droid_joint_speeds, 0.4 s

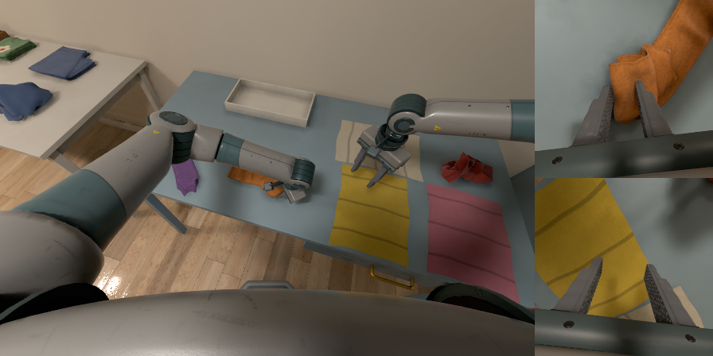R joints 86 57 -108 119 -103 72 -59, 502 -314 988, 1 0 -100, 84 55 1, 60. L joints 67 2 -111 92 49 -83 41, 528 -50 842, 31 17 -94, 82 45 35, 32. Torso joints 873. Base. Head 0 58. Camera 125 -3 1583, 53 0 -85, 0 -100 0

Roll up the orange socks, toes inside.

[0.00, 0.00, 0.00, 0.00, 0.00, 0.00, 0.00, 0.53, -0.01, 0.01, 0.00, -0.04, -0.01, 0.03, -0.03, 0.85, 0.000, 0.000, 0.000, 0.000, 0.00, 0.00]
